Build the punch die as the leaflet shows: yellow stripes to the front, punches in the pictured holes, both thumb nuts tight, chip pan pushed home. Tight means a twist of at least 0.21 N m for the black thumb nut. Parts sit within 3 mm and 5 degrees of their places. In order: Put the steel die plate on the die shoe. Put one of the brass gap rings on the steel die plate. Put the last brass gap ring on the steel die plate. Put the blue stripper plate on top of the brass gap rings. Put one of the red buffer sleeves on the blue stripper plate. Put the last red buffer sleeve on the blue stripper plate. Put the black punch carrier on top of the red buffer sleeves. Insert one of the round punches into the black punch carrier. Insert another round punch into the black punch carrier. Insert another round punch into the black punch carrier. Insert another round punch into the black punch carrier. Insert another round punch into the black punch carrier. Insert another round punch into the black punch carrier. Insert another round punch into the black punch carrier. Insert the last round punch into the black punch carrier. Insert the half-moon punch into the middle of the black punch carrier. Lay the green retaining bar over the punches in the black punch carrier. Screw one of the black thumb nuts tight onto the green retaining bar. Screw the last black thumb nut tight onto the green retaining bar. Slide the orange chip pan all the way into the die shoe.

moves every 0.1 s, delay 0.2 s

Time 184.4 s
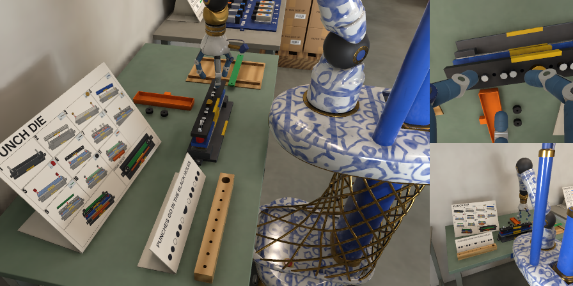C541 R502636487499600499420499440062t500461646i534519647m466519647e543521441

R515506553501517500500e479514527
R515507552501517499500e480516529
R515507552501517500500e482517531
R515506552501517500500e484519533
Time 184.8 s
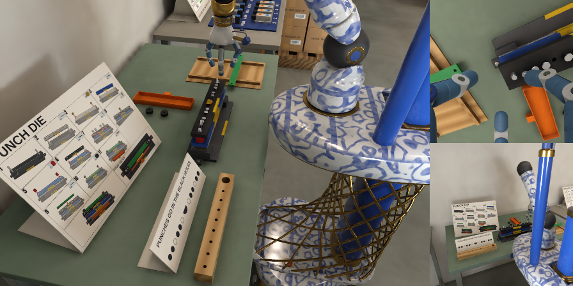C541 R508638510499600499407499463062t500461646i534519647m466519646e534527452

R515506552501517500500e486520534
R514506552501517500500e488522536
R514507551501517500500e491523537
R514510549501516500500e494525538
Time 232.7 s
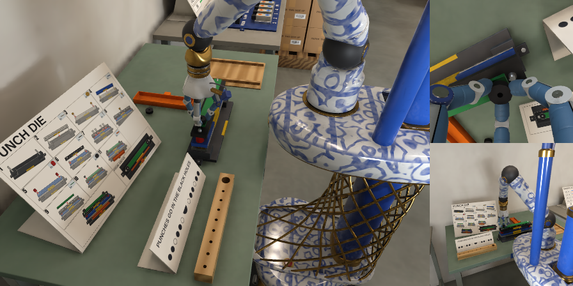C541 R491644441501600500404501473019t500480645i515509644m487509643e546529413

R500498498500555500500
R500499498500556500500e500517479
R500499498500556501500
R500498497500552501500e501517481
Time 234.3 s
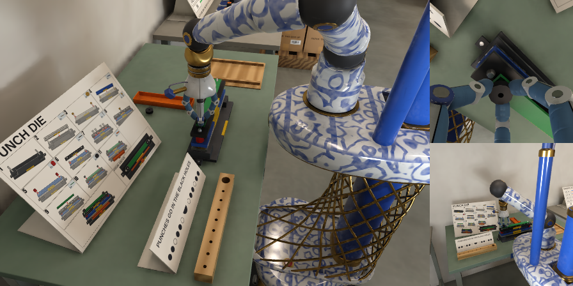C541 R491644441500600500504500600019t500481645i515509644m487510643e546546393

R499498498500534500500
R498499498500533500500
R498499499500526500500i468484476m523475477e499510494
R499499499500517501500
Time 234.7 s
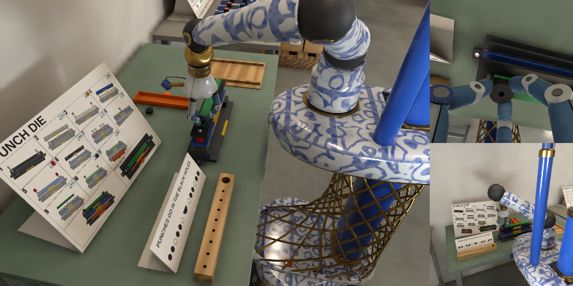C541 R491644441501600499553500585019t500481645i518507645m490511643e546551390

R498499500500509501500i465488476m519473478
R498499500500503500500m518472478
Ri464489476m517471478
hold
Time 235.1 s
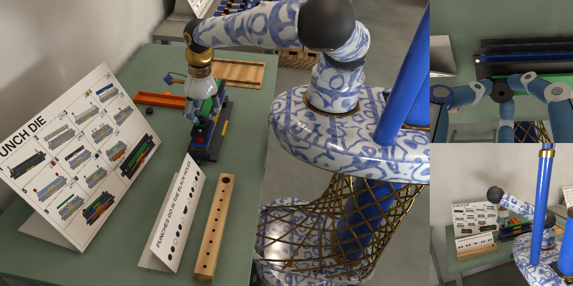C541 R491644441500600499571500571020t500481645i520505645m492512642e546553388

R498499500500502500500t501526484i464490476m517470478
R498499500500510500500
R498499500500519500500t501526484i464490476m517469477
R498499500500528500500e499510494
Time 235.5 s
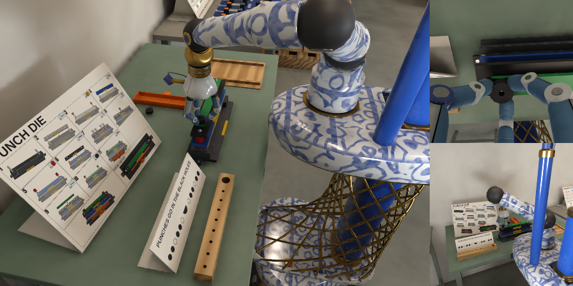C541 R491644441500600499573500569019t500481645i519506645m492512642e546554388

R499499501500533500500t501526485i463491476m516468477
R499499501500528500500t501525485i463492476
R499499501500519500500t501525485m515467477
R499499502500510500500t501525485i462493476
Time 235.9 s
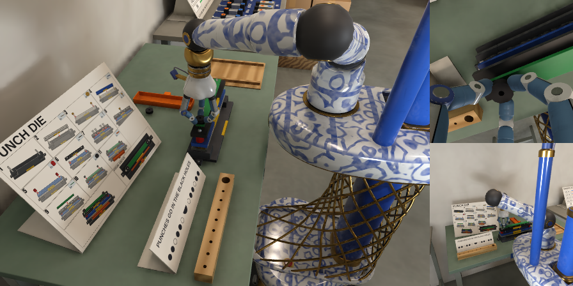C541 R491644441501600499594500535020t500481645i519505645m492512642e546557386

Rt502525485i462494476m515466477
R499499502500502500500t502525485
Rt502525485i462494476m514465476
Rt501520489i470492481m512471482
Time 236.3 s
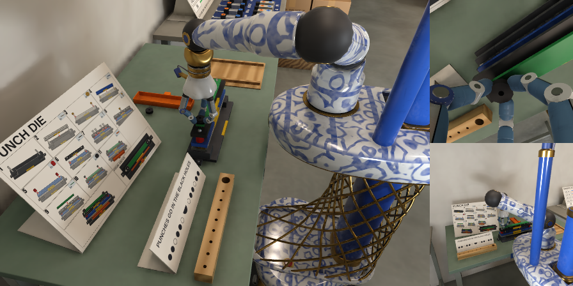C541 R491644441501600499597500524019t500481645i519506645m492512642e546558386

R499499502500500500500t500507497i489498496m505490496
R499499502500498500500t500499500i501500500m500501500
Rt500499500m499501500
Rt500499500i501501500m498500500
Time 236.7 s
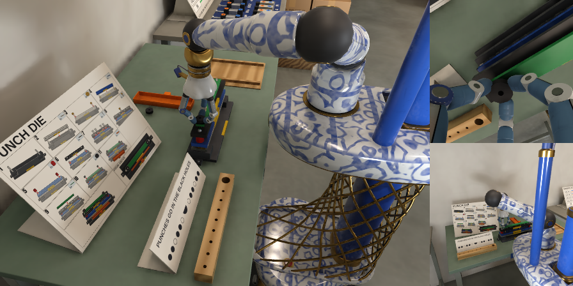C541 R491644441500600499597500525021t500480645i519506645m492512643e546558386

Rt500498500i502501500
Rt500494500i505504500m493501500
Rt500486501i510508501m484505502
R500498500t500489501i509508501m480506502
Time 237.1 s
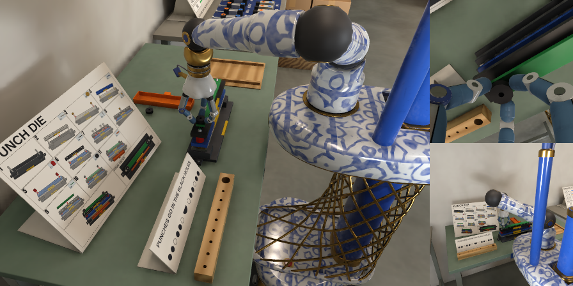C541 R491643441500600499597500525027t500478645i521507646m489516644e545558386

R500487500t500493501i506507501m483502502e504497499
R499477502500499500500m492499501e505493501
R491479510500493500500t500499500m498498501
R481487521500487499500t500499500
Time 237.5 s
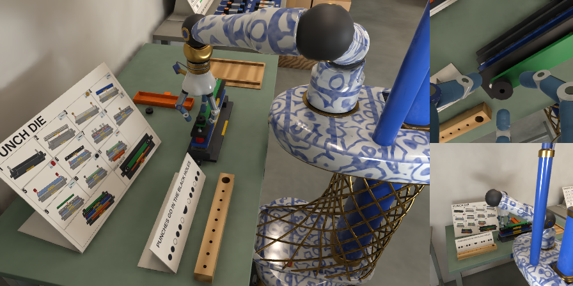C541 R491640441500600499597500526053t500466646i530516647m469519646e546557386

R473501529500483499500
R469513533500480500500
R467518535500479501500e461511529
R468519535500479501500
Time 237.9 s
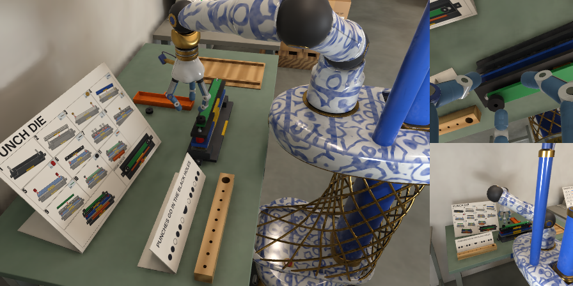C541 R481637451501600499589499545054t500465646i530517647m469518647e538554393

R468519535500479501500
R468519535500479501500
R468520536500479501500e470518536
R468520535500479501500e473521536
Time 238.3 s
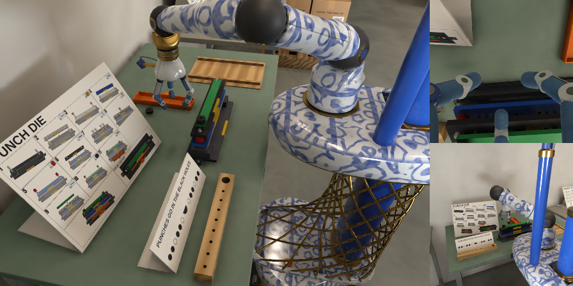C541 R467645466501600499570500571054t500465646i530517647m469518647e522559407

R468520534500479501500e475522539
R468520534500479501500e478522542
R469520534500479501500e482523542
R471521531499481502500e485526541
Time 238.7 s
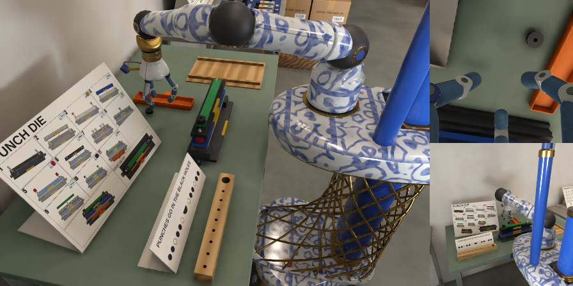C541 R453653481502600500544500590054t500465646i530517647m469518647e509569424

R481524520499487502500e491522528
R491523510500494502500
R496514503500498501500
R499505501500499501500
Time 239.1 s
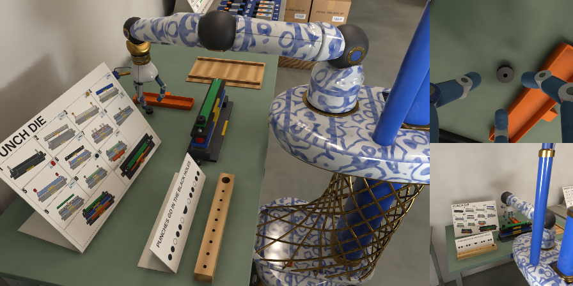C541 R442663493501600499522500598054t500465646i530517647m469518647e502579441

hold
hold
hold
hold
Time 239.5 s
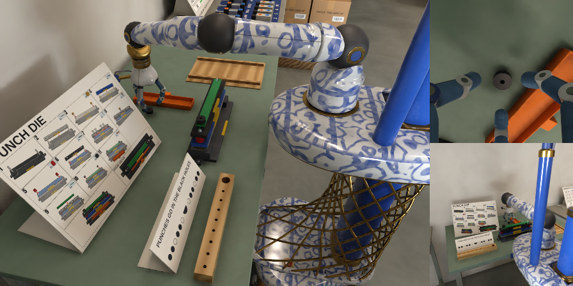C541 R442665493500600499521501598054t500465646i530517647m469518647e502581443

R500504500t500504500i495498500m504498500
R500509501
R500514501t500504500i495498500m504497500
R500515500t500504500i496497500m504497500
R501513500t500504500i496497500m504497500
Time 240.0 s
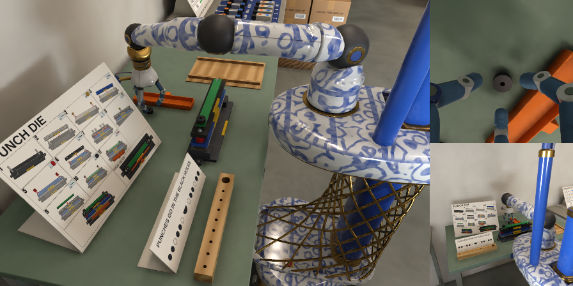C541 R442667493500600499521501598049t500468646i527516647m471516647e502582443

R501509500t500504500i496497500m505498500
R500505500t500504500i495497500m505498500
Rt500504500i495498500m505498500
Rt500504500i495498500m504497500
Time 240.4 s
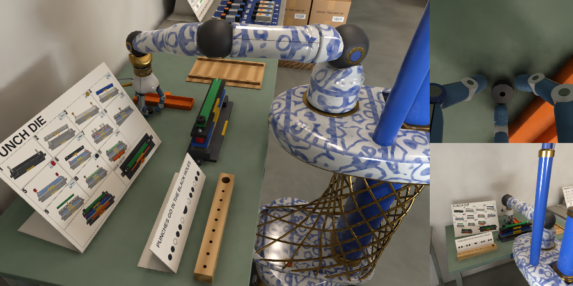C541 R442672493500600499521501598038t500472646i523513647m476513647e501585444

Rt500504500i495498500m504497500
Rt500504500i496497500m504497500
Rt500504500i496497500m504498500
Rt500504500i500499500m501500500
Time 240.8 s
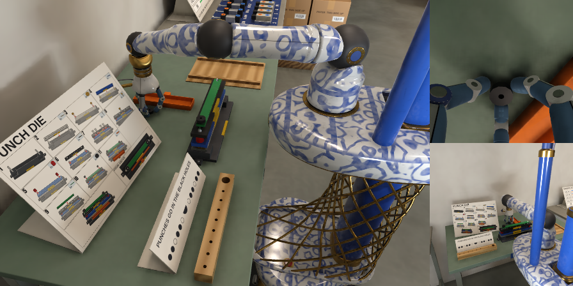C541 R442673493500600500521501598027t500477646i518511647m481511647e501585444

R500499500t500502499i496498498m504498498
R500493500t500505497i491495495m509495495
R501486501500498499500t500509496i486492493m514492493
R507482501500489499500t500510496i486492493m514492493
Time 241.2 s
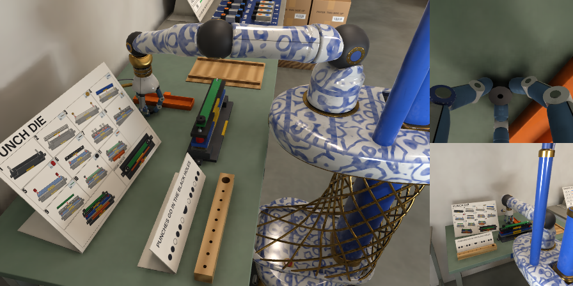C541 R442673493500600500521501598024t500480647i517510647m482510647e501585444

R514482501500479500500
R519483502500470500500e506479487
R522485503500465500500i487494493e506478490
R523487503500464499500e506478493
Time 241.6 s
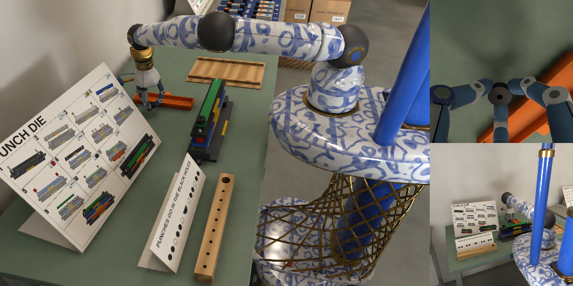C541 R445666494500600500505500600021t500480646i515508646m483509646e502579442

R523487503500463499500e507477495
R523487502500463499500e508477496
R523487502500463499500e509476498
R524487503500463499500e510476500
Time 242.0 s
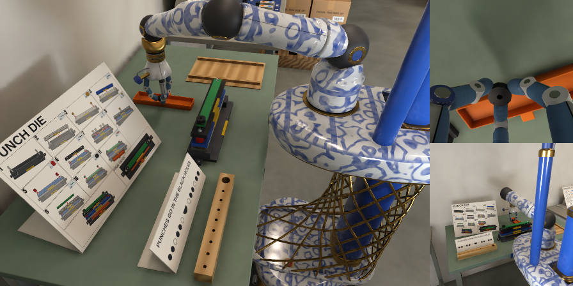C541 R455660495499600500452500588021t500480646i515508646m483509646e505569438

R523487503500464499500e510476502
R523487503500463499500e511476503
R523487503500463499500
R523488503500463498500
